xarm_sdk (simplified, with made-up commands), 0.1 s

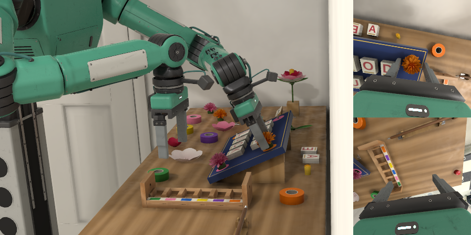R 516 -289 197, -1 -1 -100, 0 -100 1, 110. L 657 5 119, 41 5 -91, 10 -99 -1, 61. Base. Camera 972 -1443 578, -35 90 -25, 94 34 -8
right.set_servo_cartesian([515.6, -288.5, 196.6, 179.6, 0.4, 0.0])
right.set_gripper_position(850)
left.set_servo_cartesian([656.9, 4.5, 118.8, -179.4, -24.1, 5.5])
left.set_gripper_position(474)
base.move(0.0, 0.0, 0.0)

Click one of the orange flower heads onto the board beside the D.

right.set_servo_cartesian([515.9, -288.3, 196.5, 179.6, 0.4, 0.0])
left.set_servo_cartesian([655.3, 5.3, 123.8, -179.5, -24.2, 5.5])
base.move(0.1, 0.0, 0.0)
